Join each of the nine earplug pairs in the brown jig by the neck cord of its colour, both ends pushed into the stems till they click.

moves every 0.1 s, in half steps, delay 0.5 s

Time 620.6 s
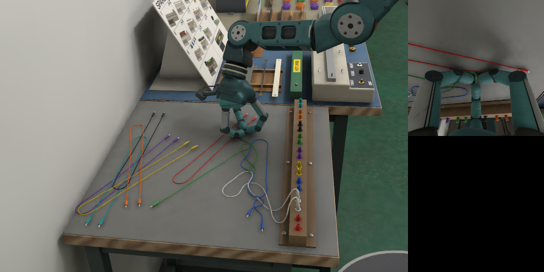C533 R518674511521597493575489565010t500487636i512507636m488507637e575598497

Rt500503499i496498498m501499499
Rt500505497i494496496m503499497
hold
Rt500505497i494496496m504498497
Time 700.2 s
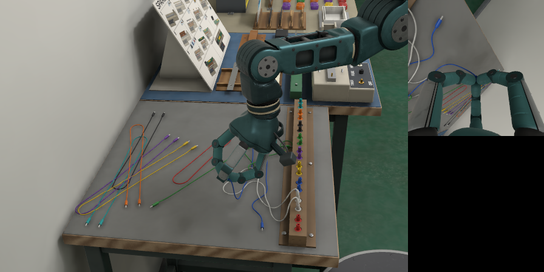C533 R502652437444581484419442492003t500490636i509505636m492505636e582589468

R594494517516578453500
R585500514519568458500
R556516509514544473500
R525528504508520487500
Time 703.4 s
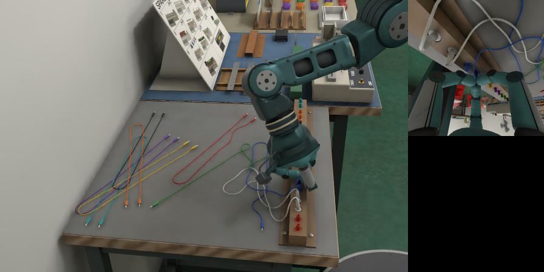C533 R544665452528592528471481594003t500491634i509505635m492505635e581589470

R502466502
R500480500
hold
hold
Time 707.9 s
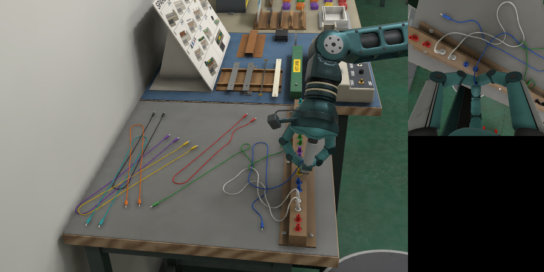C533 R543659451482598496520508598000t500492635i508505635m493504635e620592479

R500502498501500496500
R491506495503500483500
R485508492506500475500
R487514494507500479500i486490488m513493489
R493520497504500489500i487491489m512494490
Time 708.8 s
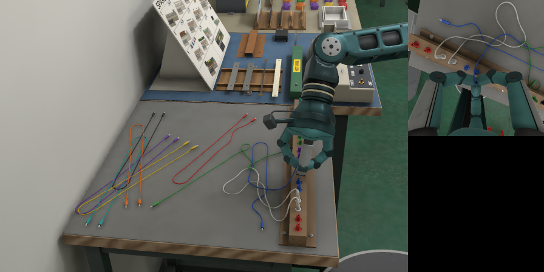C533 R541660450487599496524507597000t500492635i508505635m493504635e617592479

R502506502i487491489m512494490
R502506502t500510492i486490487m513493489
R502508502t500511491i484489485m514492487
R502508502t500513490i483488484m516491486
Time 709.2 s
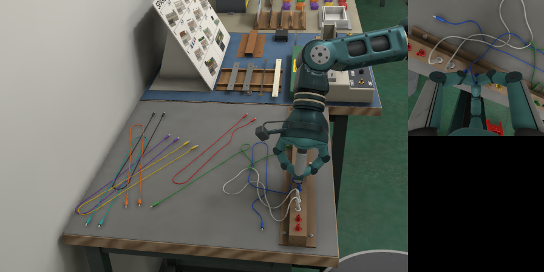C533 R541663449492600498524504597000t500492635i508505635m493504635e613593478

R500510502500500498500i482488483m517491485
Ri482488483
R500512500i482488483m517491485
R502514500i482487483m517491485
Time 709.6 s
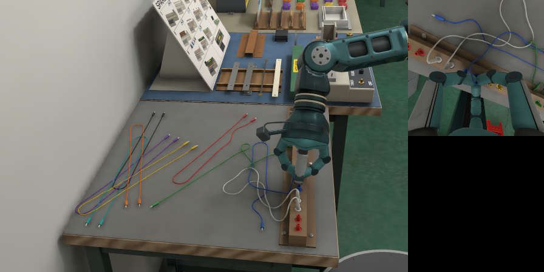C533 R541664450492600498524504597000t500492635i508505635m493504635e614593478

R504514501t500514490m518490483
R506516501
R504512501
hold
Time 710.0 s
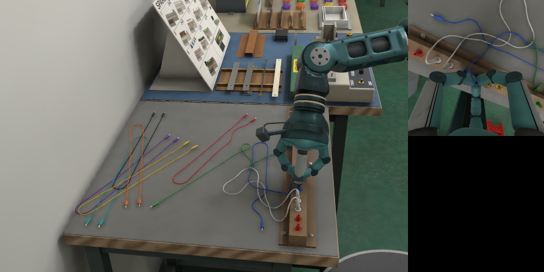C533 R541664450492600497524505597000t500492635i508505635m493504635e613593478

hold
Rt500513490i482489484m517490484
R502508500t500506495i490494493m509495493
R502504500t500499500i499500500m501500500
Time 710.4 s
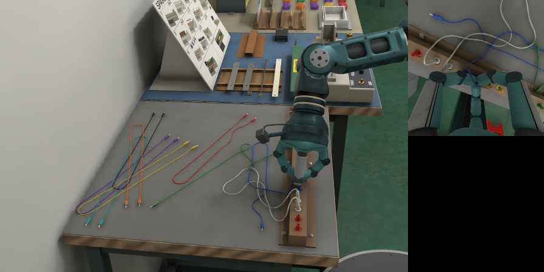C533 R541665450492600497524505597000t500492635i508505635m493504635e613593478

R502502500i501500500m499500500
R500502500t500499500i501501500m498501500
R500498500501500496500t500498500i501501500m498501500
R500494500503500491500t500497500i502501500m497502500
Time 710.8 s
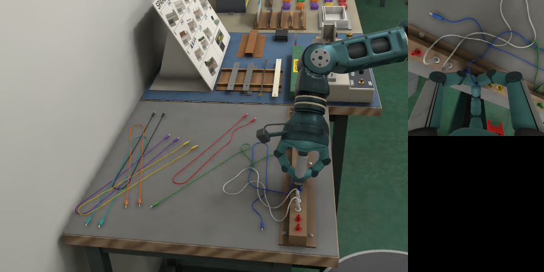C533 R541665450492600497524505597000t500492635i508505635m493504635e613593478

R498490500504500489500t500497500i502501500
R498490500504500489500m497502500
Rt500499501i501500501m498501501
Rt500499501m498501501
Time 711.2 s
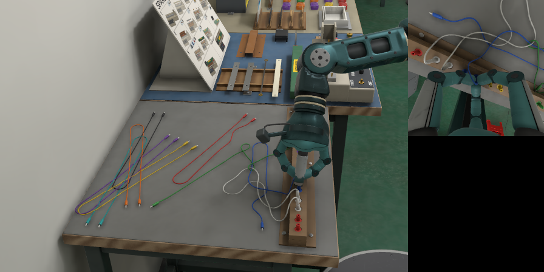C533 R541665450492600497524504597004t500490635i510506635m492504635e613593478

Ri501500501
Rt500505501i496498501m503498501
hold
Rt500505500i496498500m504498500
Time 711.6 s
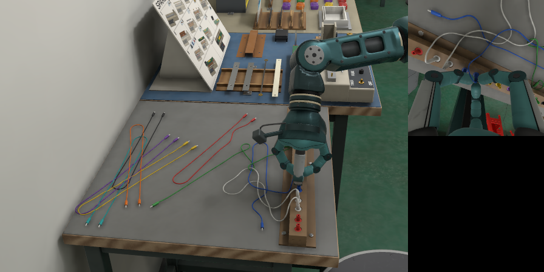C533 R541663450500600500524500597010t500487635i512507635m489506635e610593478

Rt500500499i500500499m504497500
Rt500499499m504497500
Rm504498500
Rm505497500
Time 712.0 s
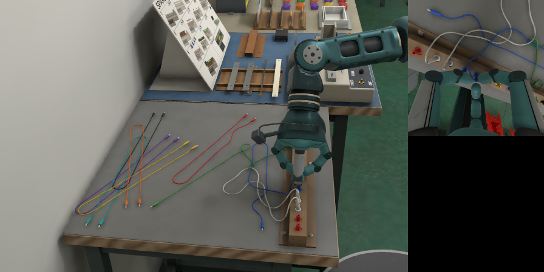C533 R541663450500600500524500597010t500487636i512507636m488507636e610593477

Rt500505497i494496496m506497495
Rt500510494i488493491m510494490
Rt500512491i484491486m513492485
R500502500t500511493i486492489m512493488
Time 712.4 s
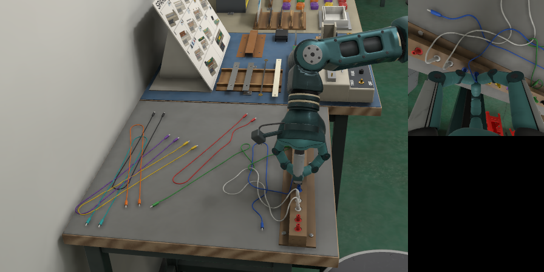C533 R541663450500600500524500597004t500489637i511506637m493504637e610593477

R500506500t500510493m511493489
R502510500
R504512501t500511492m512493488
R504512501t500512491i484491487m514492486
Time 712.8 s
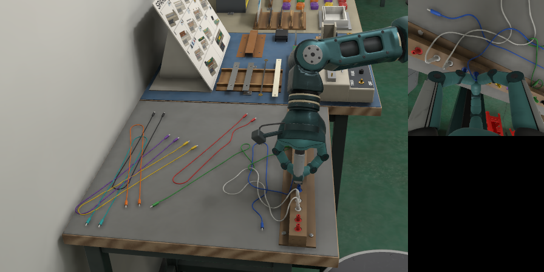C533 R541663450500600500524500597001t500490636i510506636m496502636e610593477

R504514501t500513490i482490485m515491484
Rt500514490m516491484
hold
hold
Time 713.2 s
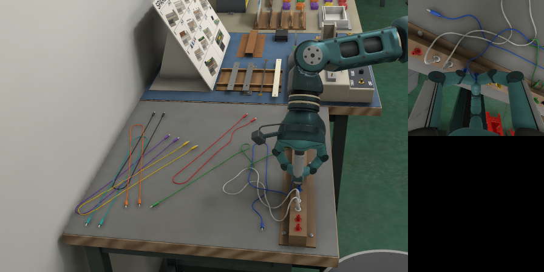C533 R541664450500600500524500597001t500490636i510506636m496502636e609593477

R502510502t500513491m515491486
R502506500t500507494i489494491m507496491
R502504500t500496499i500500498m495503499
R500502500t500491501i507504501m487507501
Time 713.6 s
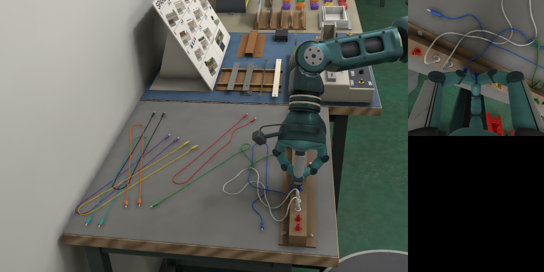C533 R541664450499600500524500597001t500490636i510506636m496502635e610593477

R500498500t500489503i508505502m486508503
R500492500t500492502i508504502m491505503
R502474502t500498500i503502501
R504456501498496500500m499500500
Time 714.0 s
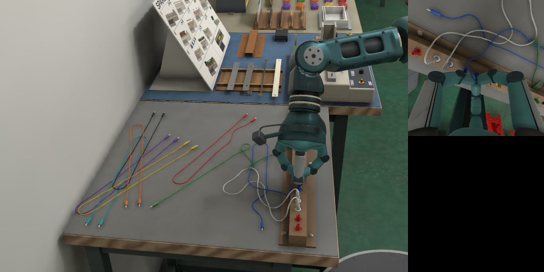C533 R541664450500600500524500597001t500490635i510506635m496502635e610593477

R508450501495476507500
R512456498494450513500t500504500i497498500m503498500
R504474489493424521500t500502499i498499499m502499499
R489492484494408527500t500506497i492495495m508495495
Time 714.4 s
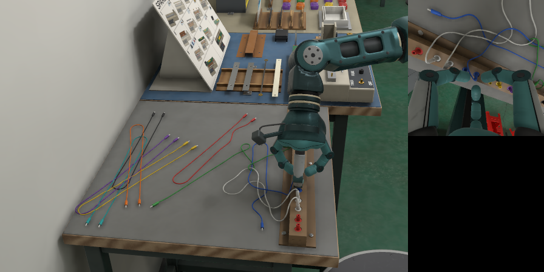C533 R541664450500600500524500597023t500479637i517510636m483510636e610593477

R481502481499402531500t500501500i499499500m501500500
R478502479503400532500t500504498i494496497m506497497
R480500479507400531500t500500501i501500502m499501502
R480500479512400533500t500502499i497498498m503498498
